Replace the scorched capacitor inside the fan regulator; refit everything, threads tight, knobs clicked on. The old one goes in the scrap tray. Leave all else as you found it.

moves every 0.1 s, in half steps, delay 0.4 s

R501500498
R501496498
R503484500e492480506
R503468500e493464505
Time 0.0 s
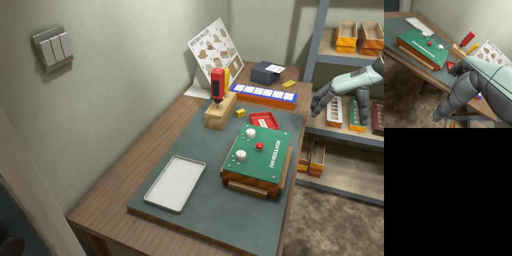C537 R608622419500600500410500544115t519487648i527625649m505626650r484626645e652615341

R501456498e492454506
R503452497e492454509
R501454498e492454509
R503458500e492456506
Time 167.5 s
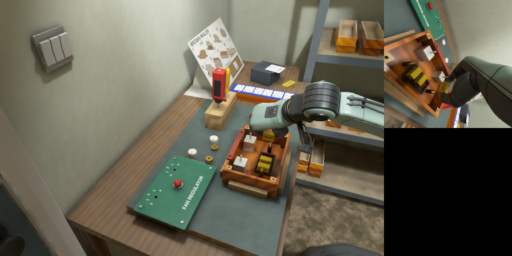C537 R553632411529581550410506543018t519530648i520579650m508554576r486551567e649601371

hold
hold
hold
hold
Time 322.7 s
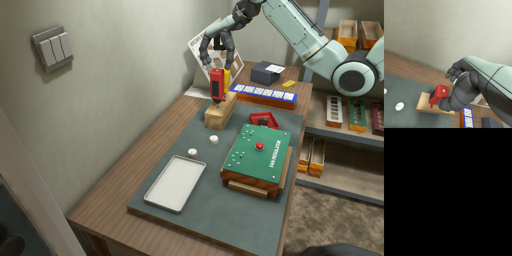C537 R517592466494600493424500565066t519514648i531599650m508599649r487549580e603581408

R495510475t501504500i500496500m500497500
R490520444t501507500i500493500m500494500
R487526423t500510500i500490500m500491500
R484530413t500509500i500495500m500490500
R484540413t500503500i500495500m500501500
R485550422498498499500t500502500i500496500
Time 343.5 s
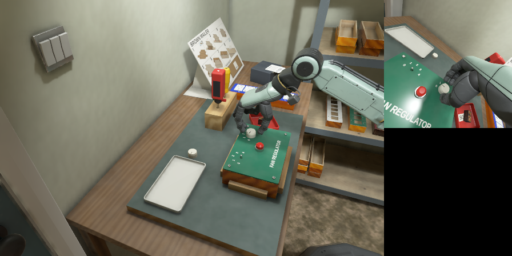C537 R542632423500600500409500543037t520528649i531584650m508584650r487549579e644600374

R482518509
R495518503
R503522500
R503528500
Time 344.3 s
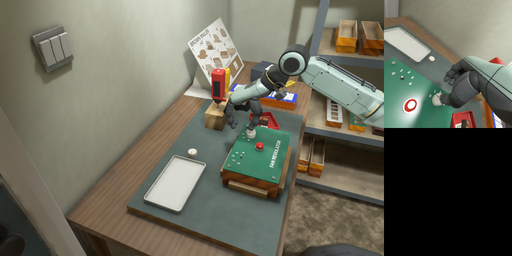C537 R535631427500600500409500542037t520528648i530584650m508584650r487548580e636599379

hold
R502528501t499500501i500502500m500502500
R497506500
R488482498
R455474491t500499500
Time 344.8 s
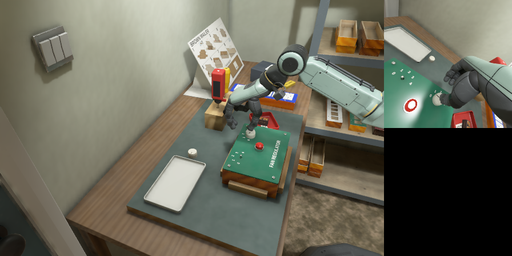C537 R535632427501600499409501542037t520528648i530584650m508584650r487548580e635599379

R425482486t501499500
R411498485
R407510486
R406520491
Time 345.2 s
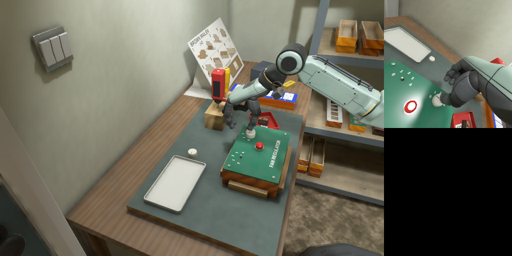C537 R534631427502600499410502543039t519528649i530586650m508586650r487548580e634599379

R410530495
R418538498
R426542503
R441536502
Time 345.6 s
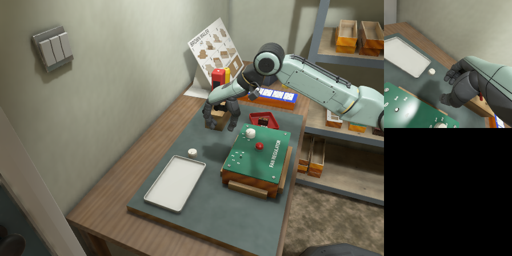C537 R515629424501600500409501542040t520527649i530586650m508586650r487548580e620595383

R456528502
R479514503
R496502502
hold
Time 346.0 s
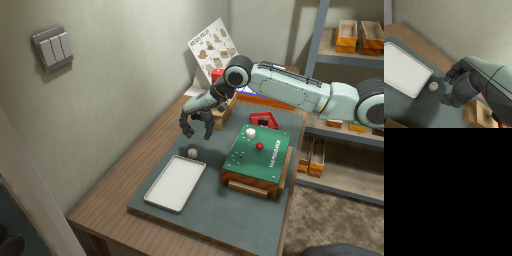C537 R496637423501600500409501542040t520527649i530586650m508586650r487548580e606589386

hold
hold
hold
hold
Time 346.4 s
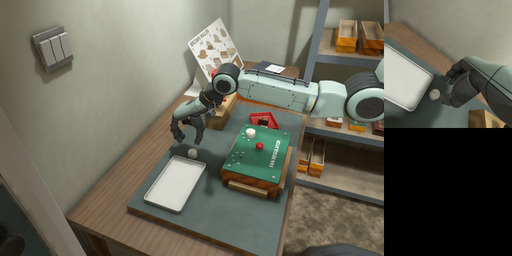C537 R490641424501600500409500542040t520527649i530586650m508586650r487548580e601586387

R510522482500496500500
R517544467500492500500
R514550475
R505540491499498502500
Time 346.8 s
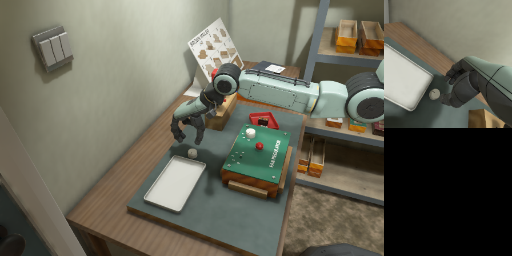C537 R490641424500600500409500542040t520527649i530586650m508586650r487548580e601587387

R500524500
hold
hold
hold
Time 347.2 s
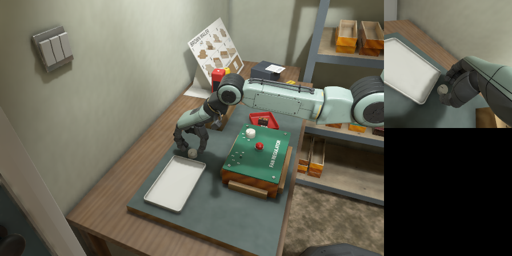C537 R493648419500600501408500539040t520527649i530586650m508586650r487548580e604589385

Rt500503500i500497500m500498500
Rt500506500i500494500m500494500
Rt500506500
Rt500506500i500494500m500494500
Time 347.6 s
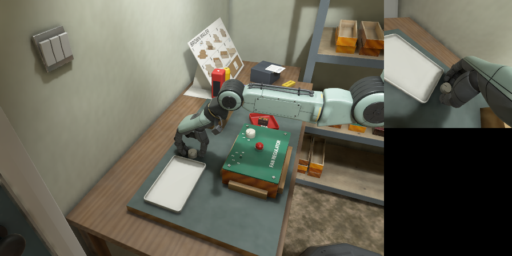C537 R493651419500600500408500539040t520527649i530586650m508586650r487548580e604589385

Rt500505500i500494500m500494500
Rt500500499i500494500m500498500
Rt500505498i500498499m500498499
Rt501514496i499496498m500495497r500500497
